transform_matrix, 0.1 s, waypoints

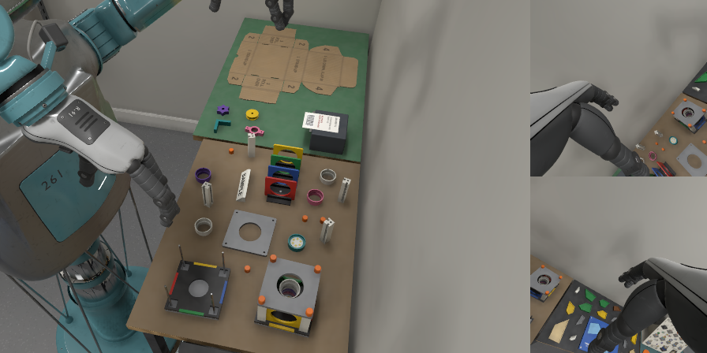R 415 -139 591, 0 0 -100, 100 0 0, 96, tips 15 -12 123, 21 106 124, 4 106 125. L 413 218 647, 0 0 -100, -100 0 0, 96, tips 15 12 123, 21 -106 124, 4 -106 125. Base. Camera 677 -368 997, -23 61 -76, 92 39 3
right matrix: -0.001 1.000 -0.002 0.415 1.000 0.001 0.001 -0.139 0.001 -0.002 -1.000 0.591; gripper: 0.096; thumb: 0.015 -0.012 0.123; index: 0.021 0.106 0.124; middle: 0.004 0.106 0.125
left matrix: 0.000 -1.000 -0.002 0.413 -1.000 0.000 0.001 0.218 -0.001 0.002 -1.000 0.647; gripper: 0.096; thumb: 0.015 0.012 0.123; index: 0.021 -0.106 0.124; middle: 0.004 -0.106 0.125
base: 0.000 0.000 0.000

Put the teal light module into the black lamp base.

right matrix: -0.001 1.000 -0.001 0.413 1.000 0.001 0.000 -0.138 0.000 -0.001 -1.000 0.592
left matrix: 0.001 -1.000 0.000 0.411 -1.000 -0.001 0.000 0.218 0.000 0.000 -1.000 0.648
base: 0.014 -0.012 0.000
